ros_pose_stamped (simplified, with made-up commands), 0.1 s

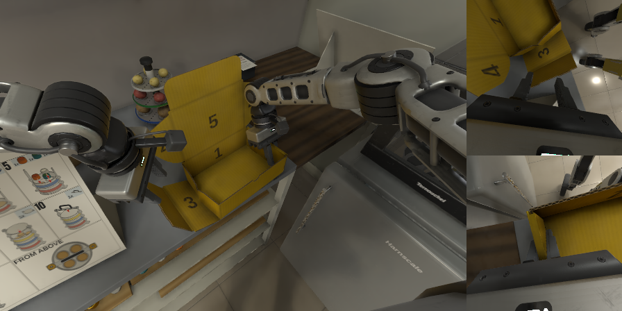R 479 -200 27, -38 -19 -90, -47 89 1, 9. L 354 96 166, 18 -13 -98, -95 22 -20, 44. Base. Head -10 50. Camera 115 -13 517, 63 -11 -77, -17 -98 0
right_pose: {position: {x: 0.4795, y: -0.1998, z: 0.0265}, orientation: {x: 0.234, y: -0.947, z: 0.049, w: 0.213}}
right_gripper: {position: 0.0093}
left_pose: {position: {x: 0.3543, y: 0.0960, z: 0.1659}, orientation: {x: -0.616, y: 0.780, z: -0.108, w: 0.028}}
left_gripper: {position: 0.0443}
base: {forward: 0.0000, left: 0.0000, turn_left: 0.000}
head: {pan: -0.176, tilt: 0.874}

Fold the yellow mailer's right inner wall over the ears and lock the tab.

right_pose: {position: {x: 0.4778, y: -0.2042, z: 0.0157}, orientation: {x: 0.224, y: -0.946, z: 0.053, w: 0.229}}
right_gripper: {position: 0.0000}
left_pose: {position: {x: 0.3375, y: 0.1107, z: 0.1603}, orientation: {x: -0.555, y: 0.821, z: -0.129, w: 0.030}}
left_gripper: {position: 0.0388}
base: {forward: 0.0000, left: 0.0001, turn_left: 0.000}
